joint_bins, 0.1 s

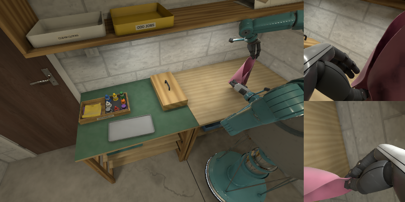R joints 115 -6 -121 58 106 -116 111, 481 -103 1110, -44 -17 -88, 37 -93 0, 0, tips 16 42 125, 22 51 126, 4 46 124. L joints 23 4 -74 87 112 77 -23, 460 -52 924, 82 -50 -29, -57 -78 -27, 35, tips 15 -22 124, 21 -72 125, 4 -72 125. Torso joints 361. Base. Camera -118 705 1609, 65 -13 -75, -26 -96 -6

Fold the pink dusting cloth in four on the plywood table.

128 128 128 128 128 128 128 0 128 128 128 128 128 128 128 128 128 128 128 128 129 128 128 128 89 128 126 128 128 129 128 128 130 128 128 128 128 128
